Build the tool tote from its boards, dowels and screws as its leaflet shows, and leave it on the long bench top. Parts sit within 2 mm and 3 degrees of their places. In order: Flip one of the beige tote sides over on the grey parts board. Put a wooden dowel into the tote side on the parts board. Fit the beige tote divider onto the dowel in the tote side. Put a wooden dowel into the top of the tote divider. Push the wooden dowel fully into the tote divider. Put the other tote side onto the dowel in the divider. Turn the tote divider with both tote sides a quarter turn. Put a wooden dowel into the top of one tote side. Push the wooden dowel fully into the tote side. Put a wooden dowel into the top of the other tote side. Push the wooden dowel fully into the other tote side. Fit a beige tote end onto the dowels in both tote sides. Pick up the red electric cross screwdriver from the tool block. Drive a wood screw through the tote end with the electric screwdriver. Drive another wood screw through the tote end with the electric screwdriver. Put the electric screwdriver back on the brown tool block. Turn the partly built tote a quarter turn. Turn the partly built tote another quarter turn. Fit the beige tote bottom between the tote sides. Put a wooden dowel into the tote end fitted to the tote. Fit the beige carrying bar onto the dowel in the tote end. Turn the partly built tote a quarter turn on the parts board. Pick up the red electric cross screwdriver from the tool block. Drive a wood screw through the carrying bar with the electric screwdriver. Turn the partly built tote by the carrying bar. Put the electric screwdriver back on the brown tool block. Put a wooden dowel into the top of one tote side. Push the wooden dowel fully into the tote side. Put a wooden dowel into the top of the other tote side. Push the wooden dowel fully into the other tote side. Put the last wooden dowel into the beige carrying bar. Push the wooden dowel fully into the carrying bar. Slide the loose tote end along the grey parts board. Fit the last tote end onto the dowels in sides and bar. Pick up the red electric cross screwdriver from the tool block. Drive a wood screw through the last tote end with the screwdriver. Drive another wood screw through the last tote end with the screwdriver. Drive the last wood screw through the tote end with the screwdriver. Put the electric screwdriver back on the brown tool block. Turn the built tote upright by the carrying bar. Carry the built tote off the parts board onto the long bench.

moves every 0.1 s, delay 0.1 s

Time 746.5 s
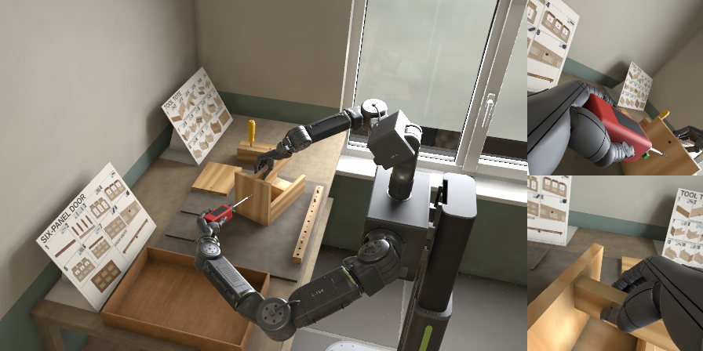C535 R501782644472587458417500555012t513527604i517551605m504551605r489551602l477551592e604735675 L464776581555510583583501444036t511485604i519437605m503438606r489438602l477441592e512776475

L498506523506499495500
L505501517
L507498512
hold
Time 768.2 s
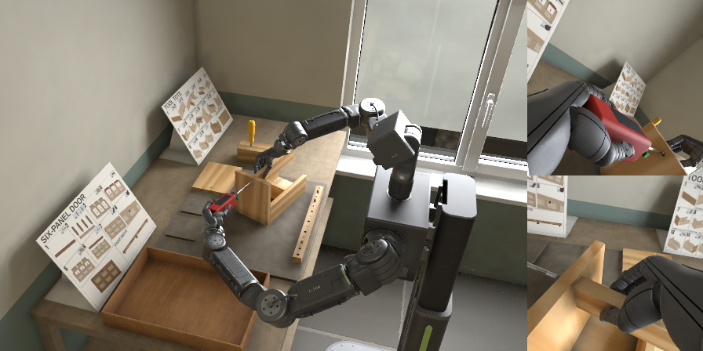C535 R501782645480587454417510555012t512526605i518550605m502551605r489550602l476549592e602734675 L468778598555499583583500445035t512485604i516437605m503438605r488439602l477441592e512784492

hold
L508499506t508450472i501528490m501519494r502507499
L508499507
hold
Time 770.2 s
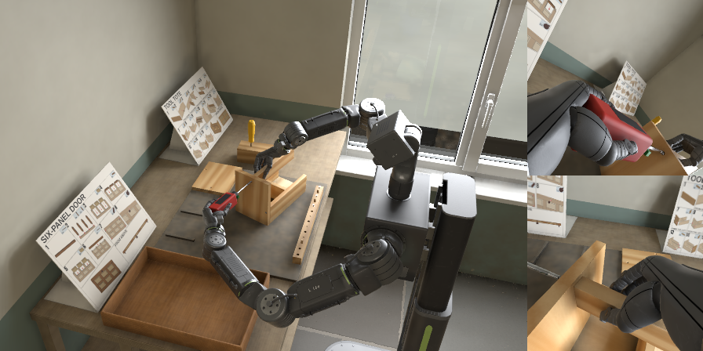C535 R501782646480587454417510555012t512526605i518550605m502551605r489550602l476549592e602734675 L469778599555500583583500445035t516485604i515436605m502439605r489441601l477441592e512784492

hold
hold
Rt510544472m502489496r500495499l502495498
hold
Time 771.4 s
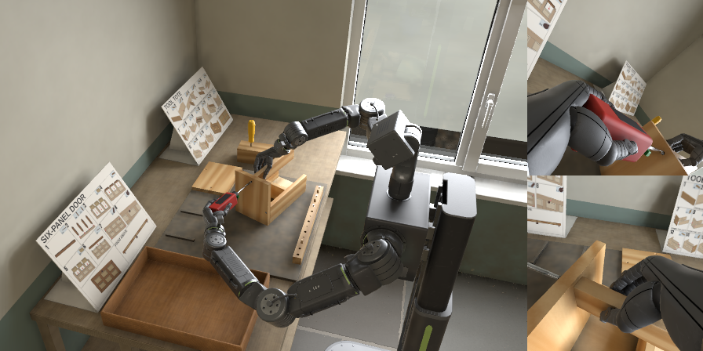C535 R501782646480587454417510555012t512526605i518550605m504551605r489551602l476549591e602734675 L469778599556500583583499444035t517485604i515436605m502439605r489441601l477441592e512784492

hold
hold
hold
hold
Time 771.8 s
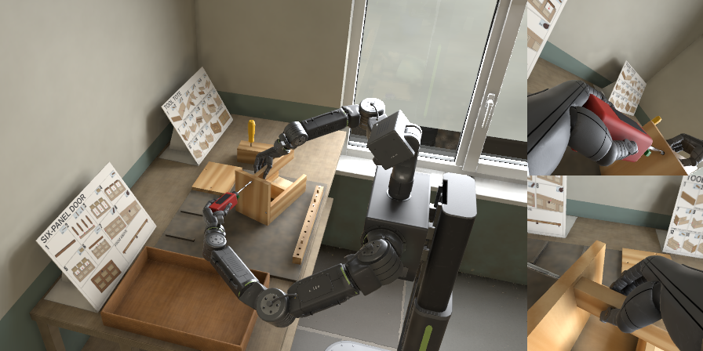C535 R501782646480587454417510555012t512526605i518550605m504551605r489551602l476549591e602734675 L469778599556500583583499444035t517485604i515436605m502439605r489441601l477441592e512784492

hold
Rt511544472 Lt502452474i502527491
hold
hold
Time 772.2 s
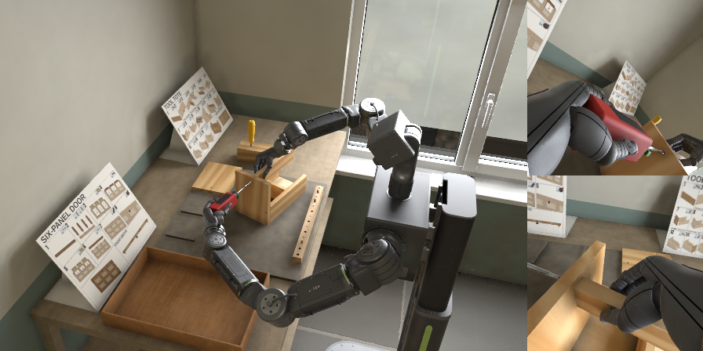C535 R501782646480587454417510555012t512526605i518550605m504551605r489551602l476549591e602734675 L469778599556500583583499444035t517485604i515436605m502439605r489441601l477441592e512784492

hold
hold
hold
L507498505
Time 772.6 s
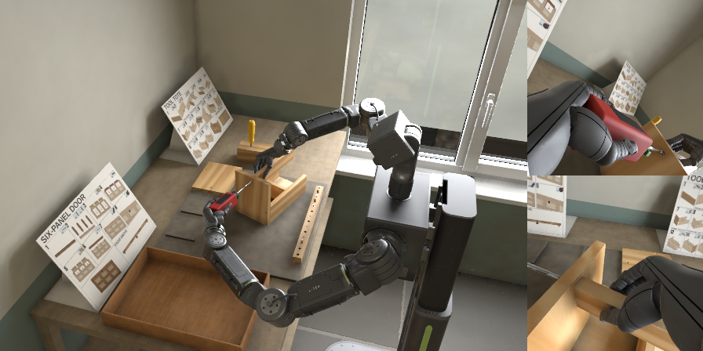C535 R501782646480587454417510555012t512526605i518550605m504551605r489551602l476549591e602734675 L469778599556500583583500444035t516485604i515436605m502439605r489441601l477441592e512784492

L508498506
hold
L509498507
hold
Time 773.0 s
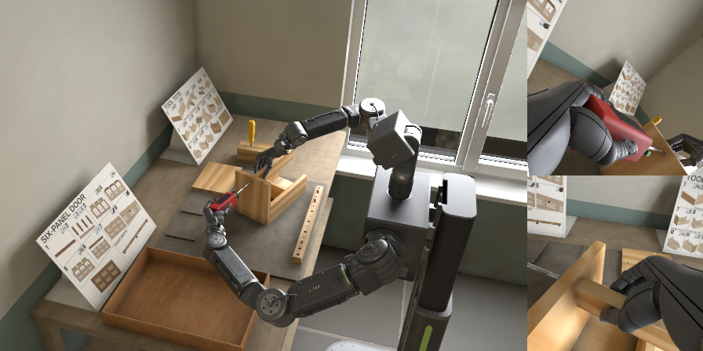C535 R501782646480587454417510555012t512526605i518550605m504551605r489551602l476549591e602734675 L469778599555500583583499445035t517485604i515436605m502439605r489441601l477441592e512784492

Rt507544472m500488494l501498500 L509498507
L509498507
L509498507
Rt509545471i498478489r501493497l501496499 L509498507
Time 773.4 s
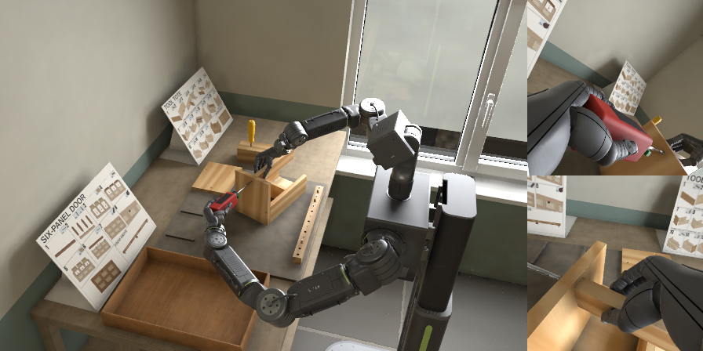C535 R501782646480587454417510555012t510526605i518550605m503551605r489551602l476550592e602734675 L469778599555500583583499445035t517485604i515436605m502439605r489441601l477441592e512784492

Rt510545470i498477489m501487494
L509498508
hold
Rt511546469i499477488r501494498
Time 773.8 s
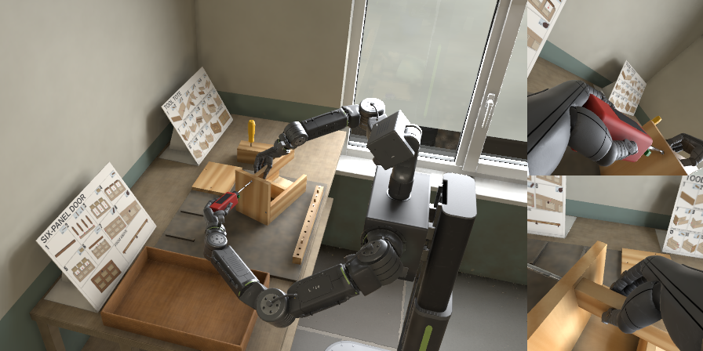C535 R501782646480587454417510555012t510526605i518550605m504551605r489551602l476549592e602734675 L469778599555500583583499445035t517485604i515436605m502439605r489441601l477441592e512784492

L509498507
L509498507
Rt511547467m500486493 L509498508
Ri500476487r501493498
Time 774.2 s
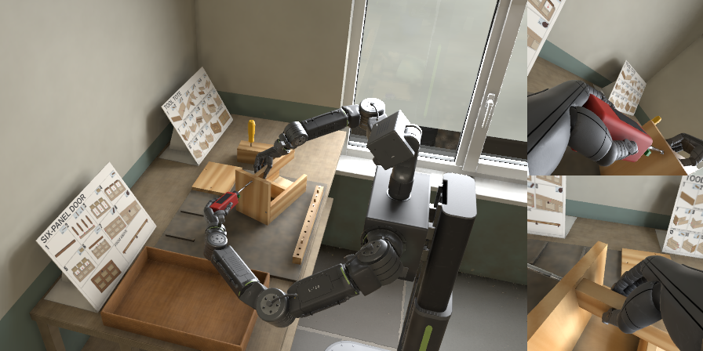C535 R501782646480587454417510555012t509526604i516550604m504551605r489551602l476549592e602734675 L470779600555500583583499445035t517485604i515436605m502439605r489441601l477441592e512784492

Rt512547466
L509498507
hold
hold
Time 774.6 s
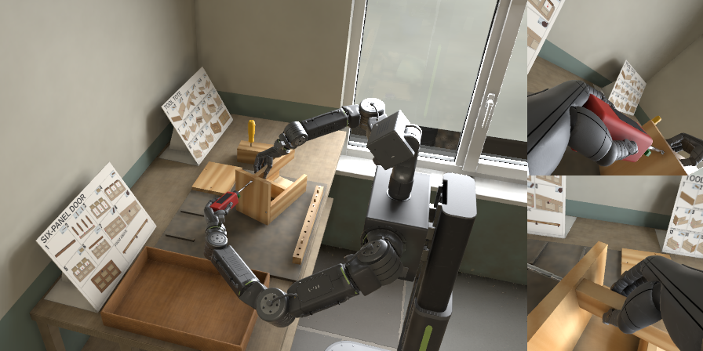C535 R501782646480587454417510556012t509526604i517550604m503551605r489551602l475549592e602734675 L470779600555500583583499445035t517485604i515436605m502439605r489441601l477441592e512784493

hold
L509497507
Rt512548465i499475487
L509498508
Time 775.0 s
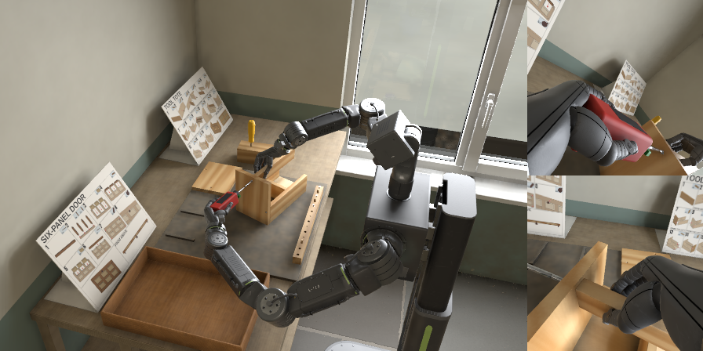C535 R501782646480587454417510556012t509526604i517550604m503551605r489551602l475549592e602734675 L470779600555500583583499445035t517485604i515436605m502439605r489441601l477441592e512784493

L509498508
hold
hold
Rt512547467i499476488r501493497
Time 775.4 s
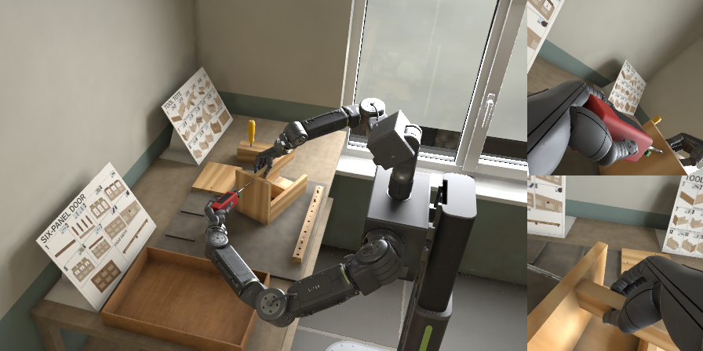C535 R501782646480587454418510556012t508526604i517550604m503551605r489551602l475549592e602734675 L470779600555500583583499445035t517485604i515436605m502439605r489441601l477441592e512784493

L510498508
hold
hold
hold
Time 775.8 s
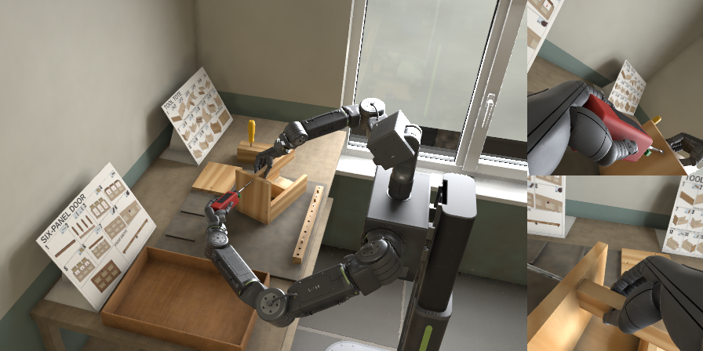C535 R501782646480587454417510556012t508526604i517550605m503551605r489551602l475549592e602734675 L470779600555500583583499445035t517485604i515436605m502439605r489441601l477441592e512784493

hold
Lt503452473
hold
hold
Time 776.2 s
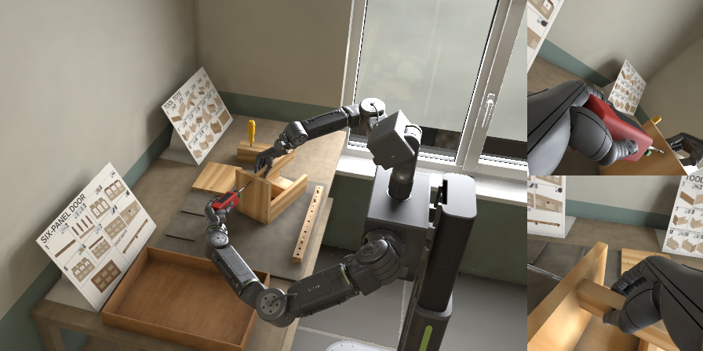C535 R501782646480587454417510556012t508526604i517550605m503551605r489551602l475549592e602734675 L470779600555500583583499445035t517485604i515436605m502439605r489441601l477441592e512784493

hold
hold
hold
hold
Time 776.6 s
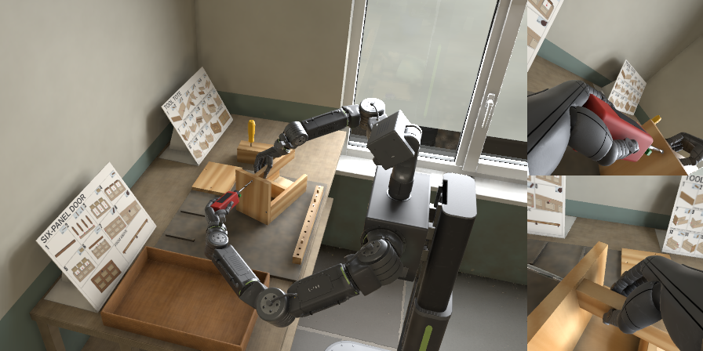C535 R501782646480587454417510556012t508526604i517550605m503551605r489551602l475549592e602734675 L470779601555500583583499445034t519484604i515436605m502439605r490442601l477441592e512784493

hold
hold
hold
hold
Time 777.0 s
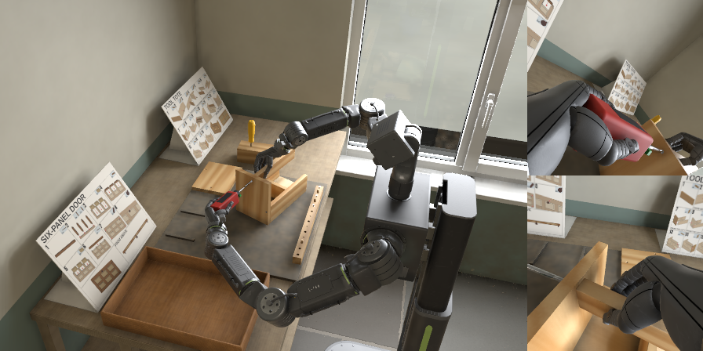C535 R501782646480586454417510556012t508526604i517550605m503551605r489551602l475549592e602734675 L470779601555500583583499445034t519484604i515436605m502439605r490442601l477441592e512784493

hold
hold
hold
hold
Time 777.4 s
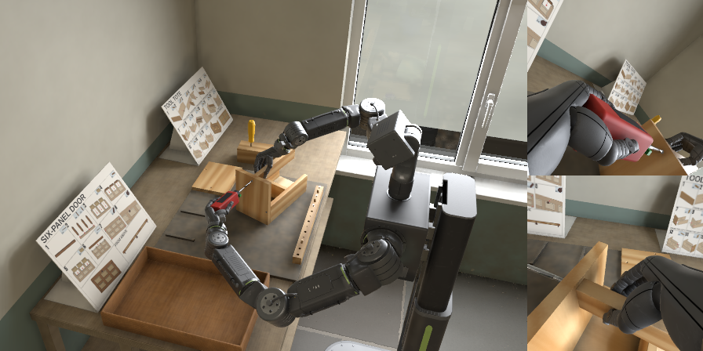C535 R501782646480586454417510556012t508526604i517550605m503551605r489551602l475549592e602734675 L470779601555500583583499445034t519484604i515436605m502439605r490442601l477441592e512784493

hold
hold
hold
hold
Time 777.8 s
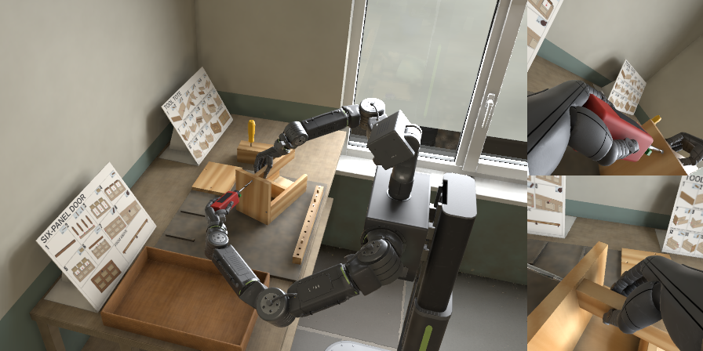C535 R501782646480586454417510556012t508526604i517550605m503551605r489551602l475549592e602734675 L470779601555500583583499445034t519484604i515436605m502439605r490442601l477441592e512784493

hold
hold
hold
hold
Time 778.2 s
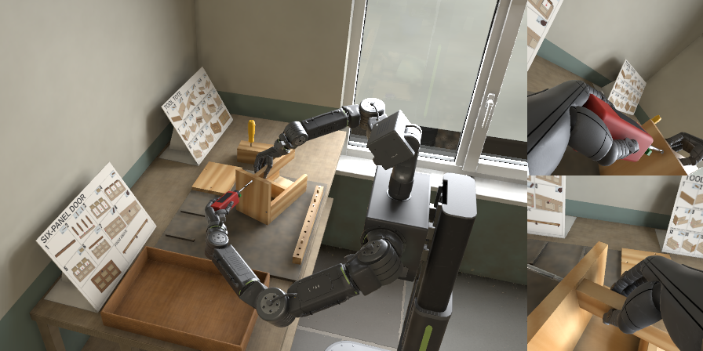C535 R501782646480586454417510556012t508526604i517550605m503551605r489551602l475549592e602734675 L470779601555500583583499445034t519484604i515436605m502439605r490442601l477441592e512784493

hold
hold
hold
hold
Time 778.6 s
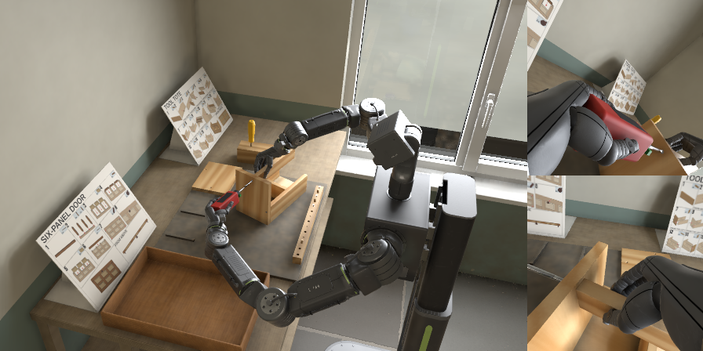C535 R501782646480586454417510556012t508526604i517550605m503551605r489551602l475549592e602734675 L470779601555500583583499445034t519484604i515436605m502439605r490442601l477441592e512784493

hold
hold
hold
hold
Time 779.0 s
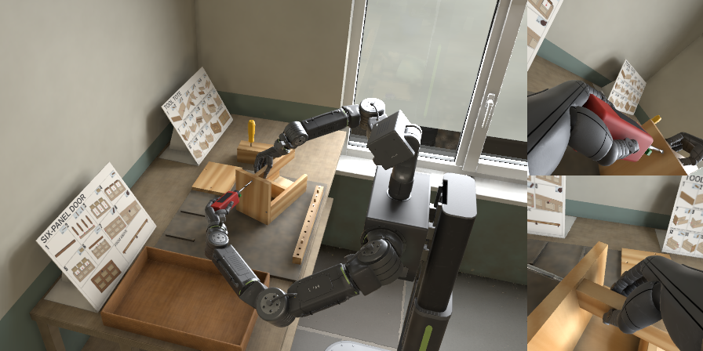C535 R501782646480586454417510556012t508526604i517550605m503551605r489551602l475549592e602734675 L470779601555500583583499445034t519484604i515436605m502439605r490442601l477441592e512784493

hold
hold
hold
hold
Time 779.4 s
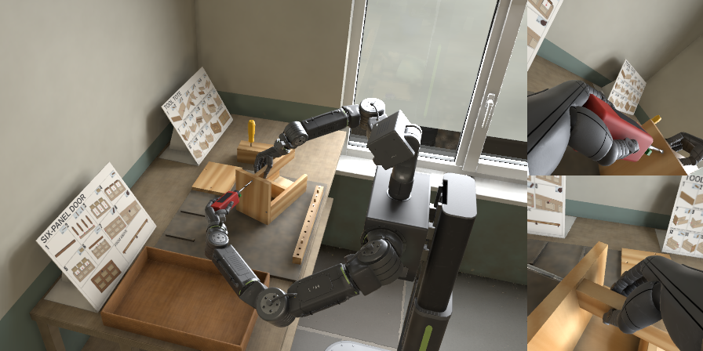C535 R501782646480586454417510556012t508526604i517550605m503551605r489551602l475549592e602734675 L470779601555500583583499445034t519484604i515436605m502439605r490442601l477441592e512784493

hold
hold
L509497507
L509497508
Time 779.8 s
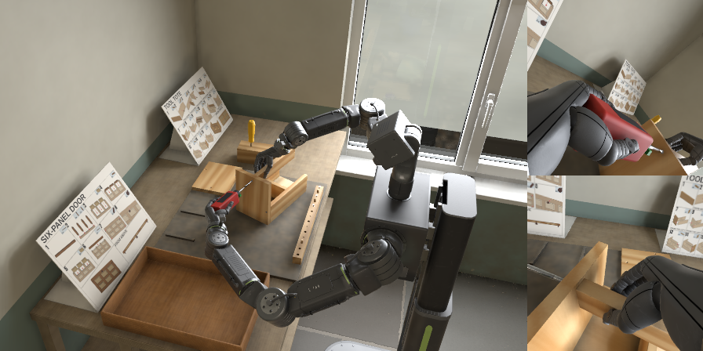C535 R501782646480587454417510556012t508526604i517550605m503551605r489551602l475549592e602734675 L470779601555500583583499445034t519484604i515436605m502439605r490442601l477441592e512784493

hold
L510498508
L510498508
hold
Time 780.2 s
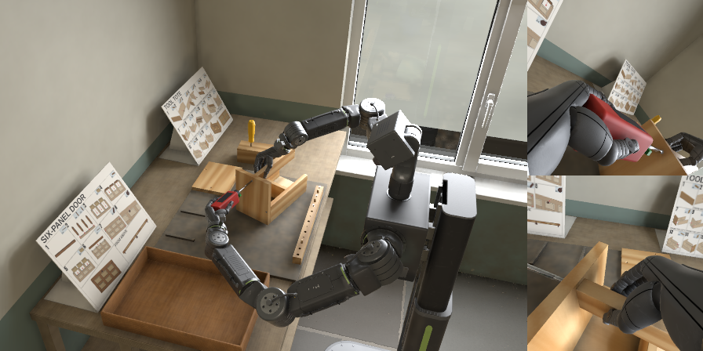C535 R501782646480587454417510556012t508526604i517550605m503551605r489551602l475549592e602734675 L470778601555500583583499445034t519484604i515436605m502439605r490442601l477441592e512784493

hold
hold
L510498509
hold
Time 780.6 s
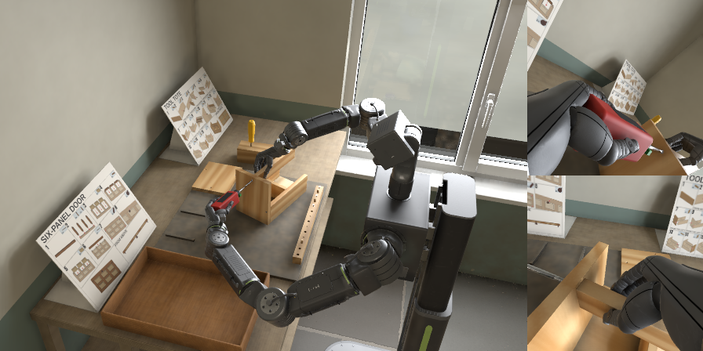C535 R501782646480587454418510556012t508526604i517550605m503551605r489551602l475549592e602734675 L470779601555500583583499445034t519484604i515436605m502439605r490442601l477441592e512784493

hold
hold
hold
hold
